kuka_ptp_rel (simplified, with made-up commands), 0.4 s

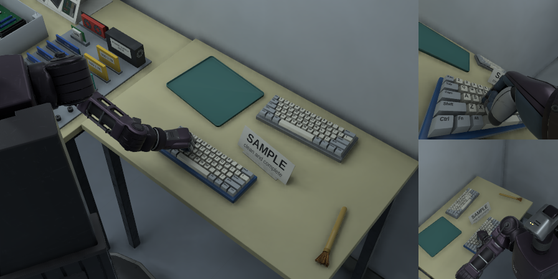R joints 56 -8 146 129 34 -59 -78, 127 -427 44, 8 -33 -94, -6 -94 33, 0, tips 18 37 67, 15 40 105, 5 37 63, -9 33 55, -19 33 50. Torso joints 743. Base. Camera -845 -168 1260, 61 -21 -76, -35 -94 -2

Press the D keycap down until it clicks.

PTP_REL {A1 2.46, A2 -0.04, A3 0.32, A4 2.86, A5 -0.78, A6 -1.12, A7 -0.33}
